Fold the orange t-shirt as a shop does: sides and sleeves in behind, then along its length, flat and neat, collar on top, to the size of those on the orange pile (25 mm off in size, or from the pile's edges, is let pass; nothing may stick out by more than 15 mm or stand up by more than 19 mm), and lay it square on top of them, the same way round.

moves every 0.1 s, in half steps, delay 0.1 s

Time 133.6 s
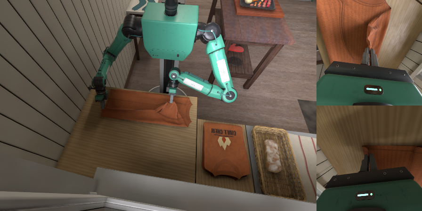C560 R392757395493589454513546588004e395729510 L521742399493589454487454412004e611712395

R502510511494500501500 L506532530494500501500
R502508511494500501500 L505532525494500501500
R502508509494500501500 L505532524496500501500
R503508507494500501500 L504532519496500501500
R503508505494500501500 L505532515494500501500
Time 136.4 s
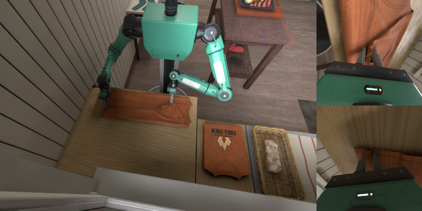C560 R393764402492582443512557581022e404729525 L523763413491582443488443419022e613722406

R505500524 L505500524
R505500525 L505502527
R505498525e504488523 L505500527
R505498527e501486525 L505498525
R505494525e504488523 L505496525
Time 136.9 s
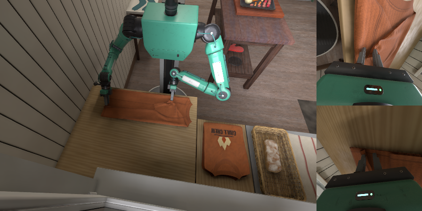C560 R394765409492582443512557581022e406726533 L524764420491582443488443419022e612726409

R505490524500500500504e504490521 L505492524500500500504
R504480521e502488519 L504482521
R504470519502500500506e497488514 L502474519500500500510
R503460515506500501500e482486500 L502472513502500500500
R502456509510500500500e468488487 L503482505
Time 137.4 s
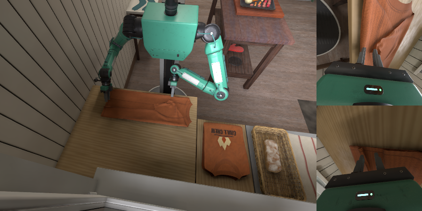C560 R395758415492583445512556582031e405722537 L525759425491582444488443419032e610728410

R502468502e475492485
L502500500
hold
hold
hold
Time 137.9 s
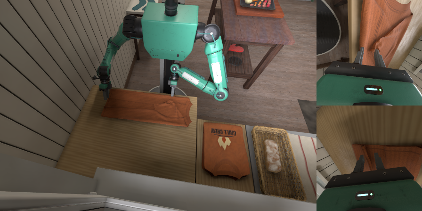C560 R395755415492585447512553584031e402721536 L525758425491583444488443418032e610728410

hold
R502494502 L502494500e497492495
R502480502e500482498 L502480502e497478495
R502464502e498466498 L502464502e498464498
R502454502e498460498 L502456502e500458500
R502452502e498458498 L502454500e500458500
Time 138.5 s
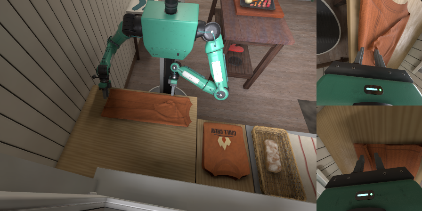C560 R395749415492585447512553584031e402715536 L525753425491582444488443418032e609721410

R502458500e499462496 L502460500e500460500
R502472500e500468498 L502472500e502466500
Re502484498 Le502482500
hold
hold
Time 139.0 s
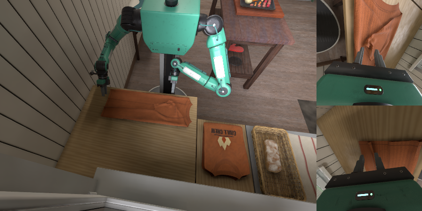C560 R395743415492585447512553584031e402709536 L525746425491583444488444418032e609715410

R502496502500500500500
L502498502
R504496501502498500500 L500498498502500500500
R507498497504494503500 L500500490504500499500
R511498494503490505500 L500500482504500499500
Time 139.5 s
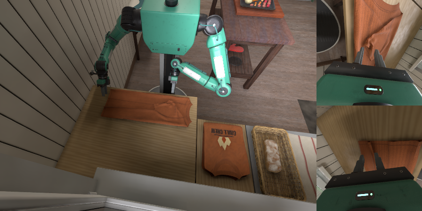C560 R396742415492585448511552584031e402709536 L525745424491583445488444418032e610715410

R514500493505488505500 L500500478504500499500
R514498493505486505500 L498500477506500499500
R514498491505484507500 L497502475506500499500
R518500491507482507503 L498502471506500499500
R518500489509480508500 L498500467508500500500
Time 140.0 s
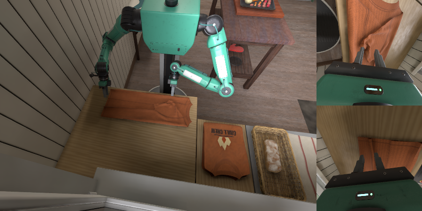C560 R399743412494588452495548588034e395707530 L524746417493586450487450415032e612711407

R518500489509480508500 L498500467508500500503
R521500488509480508500 L497500465508502500500
R521498488509478508500 L495500462509504498500
R523498486509476508500 L494500460509506496500
R523500486508476510503 L494500460509510496500
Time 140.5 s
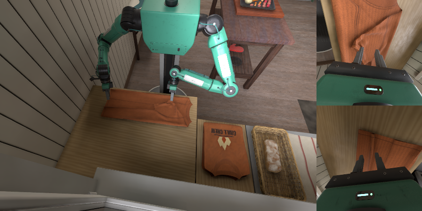C560 R404743408496591458476540589034e388705523 L522747408493590457484457411035e614707403

R525500485508474510500 L492500458509512496500
R527500485510474510500 L490498457509512496500e500470471
R528498483510472510500 L490498457509512496500
R528500481510472510500 L487498453509512496503
R528500483512472511500 L487498453509512496500
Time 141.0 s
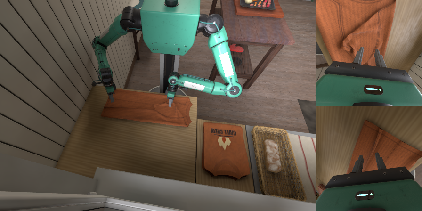C560 R410744403497594466451528583037e381703511 L519747395494594466472466410035e614700397

R532500482512470511503 L485498452509512494500
R533498480511470508500 L485498452511512494500
R533500480509468508500 L485498452511514496500
R535500478507466505500 L483498452511514496500
R537498479505466503500 L483498452509512494503
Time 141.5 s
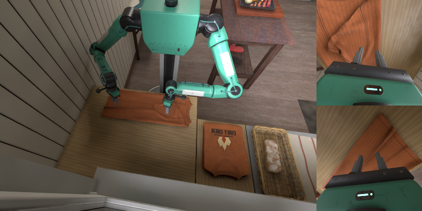C560 R419745398497597475428515567040e379705495 L514747382495597476460477411038e611694391

R537498477505466503500 L481498451509514494500
R537500477505466503500 L482496449509514496500
R537500477505466503500 L482498449507514497500
R537500477505466503503 L484498450504516499500
R537500477505466503500 L481498451504516499500
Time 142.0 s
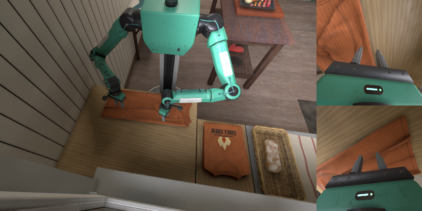C560 R428745391501598480409509541042e381707482 L509747368498599485447486416041e604689385

R539498477505468503500 L479496453504516499500
R537498479505468505500 L478498455504516499500
R537500479505468503500 L479496453502516498503
R537500479505468503500 L478498455502514498500
R537500477505468503500 L478498457504514499500
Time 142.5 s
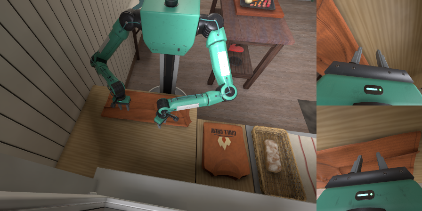C560 R438745384503599486401505512043e385709469 L503747355498599490435491425044e596686381

R537498479505470503500 L478496459504514499500
R535498480505472503500 L479498461502514498500
R535498480505472503500 L479498463502514498500
R535500480504474503500 L479496463502512498500e460482488
R533500480504474503500 L478496465502512498500
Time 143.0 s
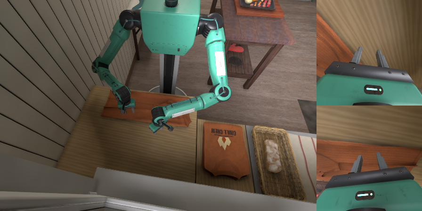C560 R447746378503600492401502484043e390710456 L496747344499600494425495434044e586683378

R530500482504476503500 L480498467502512498500
R530498484504478503500 L482498468502510500500
R527498485504478503500 L482498470502510500500
R527498485504480503500 L483496474502510498500
R525498487504480503503 L484496476502508498500
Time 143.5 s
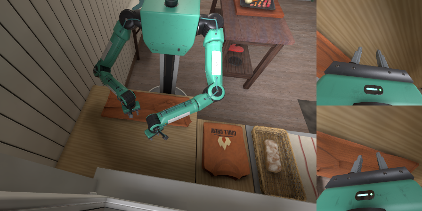C560 R455746373501600497407500463043e396710446 L490747335499600498419498442044e576679376

R523500488504482503500 L486496477502508500500
R523498488502484500500 L486498479502508500503
R520498490502486500500 L487498481502506498500
R516498491502488502500 L490498488500506500500
hold
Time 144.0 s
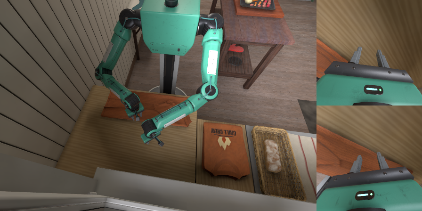C560 R460746369500600500414500449046e400709439 L486747329500600501415501447047e566677376

R504498501 L502498500
hold
hold
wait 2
B500500498
B499500491
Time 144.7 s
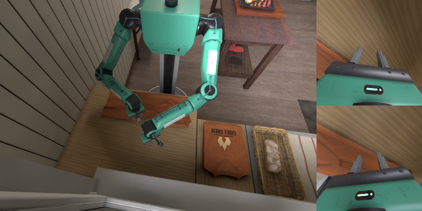C560 R461747369499600500414499448046e401709438 L486747328500600500414500448047e566677376

B498501479
B498502467
L499496504 B497503456
B496503445
B495503437
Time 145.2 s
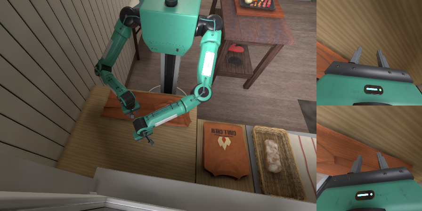C560 R450746376499600500410499457046e397709450 L471747333500600500410500457047e555677373

B495504430
B495504426
B495504423
B494504423
B494504425
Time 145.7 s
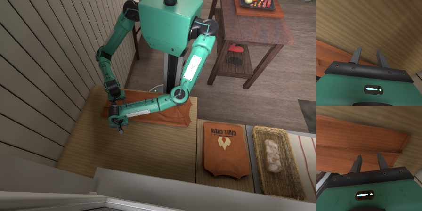C560 R421747403499600500401499485046e393709494 L429747356500600500401500485047e518677370

B495504429
B496504435
R502498498500500500500 B496503442
B496502452
B497502463
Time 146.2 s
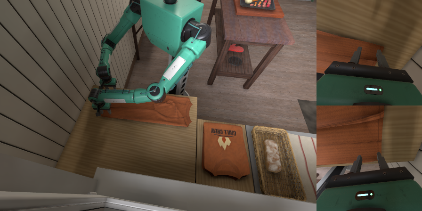C560 R405747430500600500400500508046e397709521 L402747382500600500400500508047e495677375

L504498501500500500500 B498502474
L504498499 B499501487
hold
hold
hold
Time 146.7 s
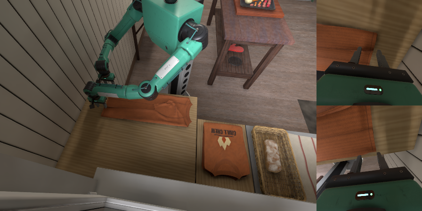C560 R401746440500600500401500516046e400709531 L394747393500600500401500516047e486677378

hold
hold
hold
hold
R502504498 L504504499
R505512497 L504512499
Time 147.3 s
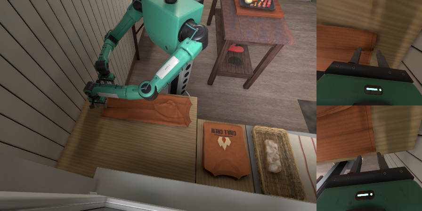C560 R401747440500600500401500516046e400709531 L394747393500600500401500516047e486677378

R505518497 L504518499
R505520495 L504520499
R505524495 L505524497
R505526495 L505526497
R505528497 L505528497
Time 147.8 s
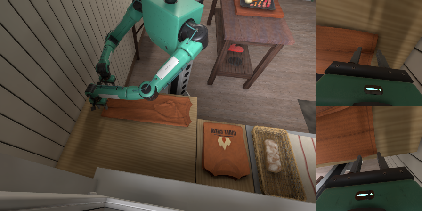C560 R402752439500600500401500516046e402710531 L394752393500600500401500516047e486680379

R505530497 L504528499
R505530497 L504530499
R502530498500502500500 L502530498
R502530498 L502528498
R504528499 L502526500
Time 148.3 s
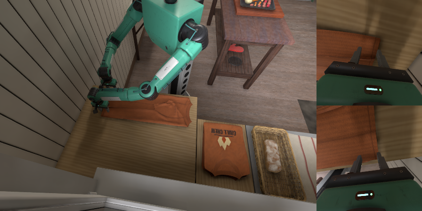C560 R402760438500600500401500516046e404712531 L395761392500600500401500516047e486683382

R504524501 L504524501
R502522500 L504522501
R502518500 L502518500
R502514500 L502512500500500502497
R502506500500500500497 L504506501500500500508
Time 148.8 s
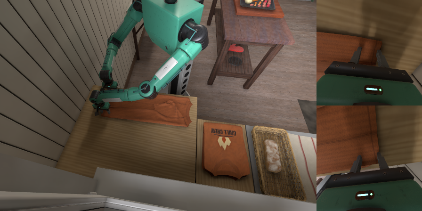C560 R402767438500600501401500516046e406714531 L395767392500600500401500516047e485686386

R502502500500500500496 L504506499500500500500
hold
R502502500500500500503
hold
hold
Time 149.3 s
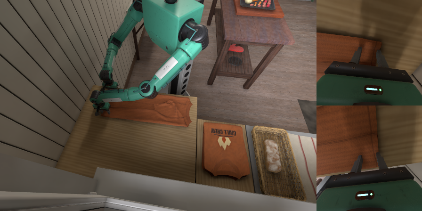C560 R402768438499600500401499516045e406714531 L395768392500600500401500516045e485686386

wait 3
R504502499500500498495 L506504499500500500495
R506502499500500498490 L508504500500500500490
R506502499 L508506500
R508502500500500500497 L508506500500500500497
L510504500
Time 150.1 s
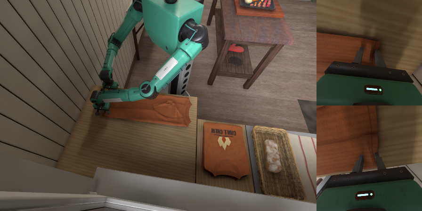C560 R403768438500600500401500516036e406714530 L395768392499600500401499516035e485686385

R508502502500500500495 L510504500500500498495
R508502500 L511506498
R508502500500500500497 L510504500500500500496
R508502500 L510504500
R508502502500500498495 L511506498500500500495
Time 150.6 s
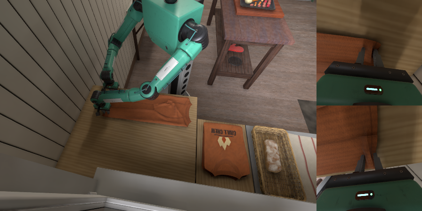C560 R404768437499600500401499516025e407715530 L396768392499600500401499516025e487687384

R508502502 L511504498
R508504502500500500496 L511504498500500498496
R508504500 L510506500
R508502500500500500495 L510504500500500500496
L510504500
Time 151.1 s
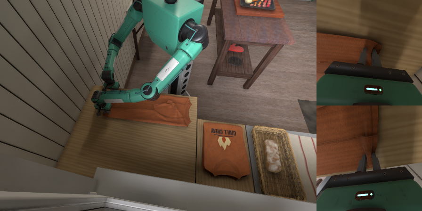C560 R406768437499600500401499516014e407715530 L398768391500600500401500516014e488687382

R508504502500500498495 L509506498500500500495
R508504502 L511504498
R508502500500500500495 L511504498500500498495
R508502500500500500495
L508504500
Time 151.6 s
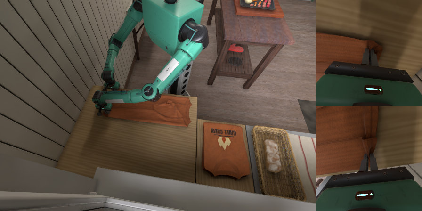C560 R407768437500600500401500516007e407715530 L399768391500600500401500516003e489687382

hold
hold
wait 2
L504500499500500500510
L502494498500500500515
L498490500
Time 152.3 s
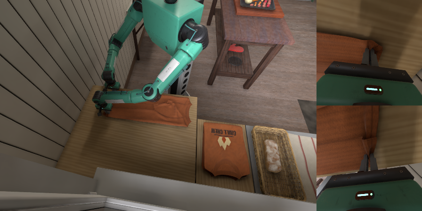C560 R407768437500600500401500516007e408715530 L399768391500600500401500516014e490687381

L494488501500500500512
L491486502498500498500
L489486502499498496512
L489490504499500496500
L489492504499500496510
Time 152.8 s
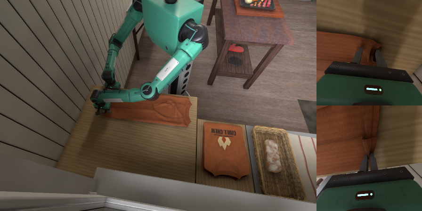C560 R407768437500600500401500516007e408715530 L397765391502600500401502516042e487686383

L491494502499500496500
L489496502501500496508
L492502500499500496500
L494504501
L498508500498500498500
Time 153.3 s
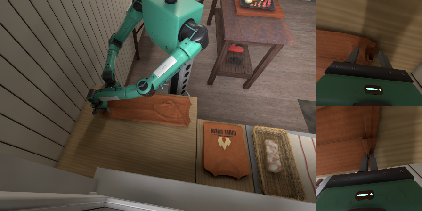C560 R407768437500600500401500516007e408715530 L393765392506600499401506516060e480684390

L502510500
L504512501
L504512501
L502510500
L502506500
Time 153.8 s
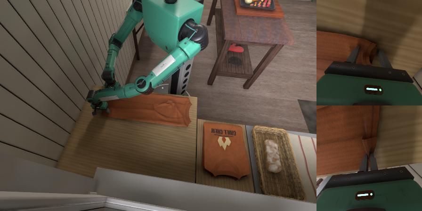C560 R407768437500600500401500516007e408715530 L393768392507600499402507516060e479684393

R504504501
hold
hold
hold
L506504499500500500496
L506504499500500498492
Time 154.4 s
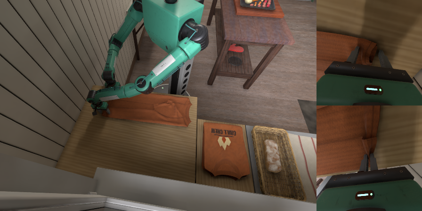C560 R407768437500600500401500516007e408715530 L393768392507600499402507516056e479685393

L508504500
L510504500498500498493
L513504498
L511504498500500498497
L513504498
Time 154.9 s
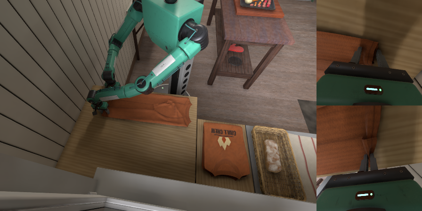C560 R407768437500600500401500516007e408715530 L394768392508600499402508516043e479685393

L513504498501500496495
L513504498
L511504498498500498496
L513504498
L513504498499500496495
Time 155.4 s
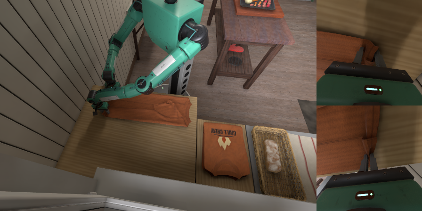C560 R407768437500600500401500516007e408715530 L395768392510600498402510516035e479685392

L513504498
L511504498501500496496
L513504498501500496500
L511504498499500496495
L513504498
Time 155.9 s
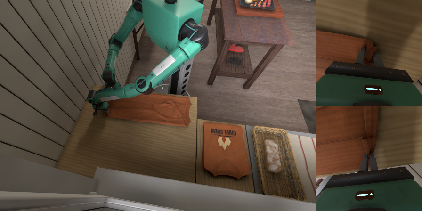C560 R407768437500600500401500516007e408715530 L396768392513599498402513516023e479685393

L511504498500500498496
L513504498
L511504498500500502495e504498493
L511504498
L511506498501500504494
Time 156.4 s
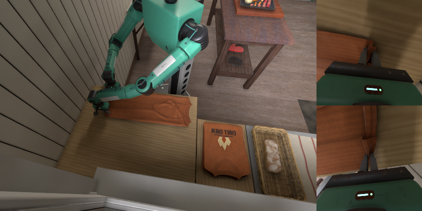C560 R407768437500600500401500516007e408715530 L398768391512599497402513516015e480684391

L510506500
L511506498501498504495
L511504498501498504495
L513504498
hold
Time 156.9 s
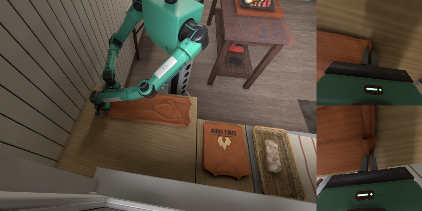C560 R407768437500600500401500516007e408715530 L399768391509600498402509516006e483685387

hold
L506504499500500500490
hold
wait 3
R506492501500500498500 L509494498
R510482502499500494500 L511484498
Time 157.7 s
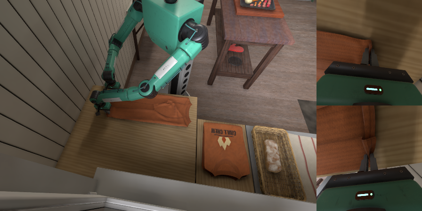C560 R407768437500600500401500516007e408715530 L399768391509600498402509516005e484685386

R510472500499500494500 L513474498
R512466500499500494500 L513466498
R515462499498500491500 L515460499
R516460499498500491500 L516460499
R516456499499500494500 L519458498
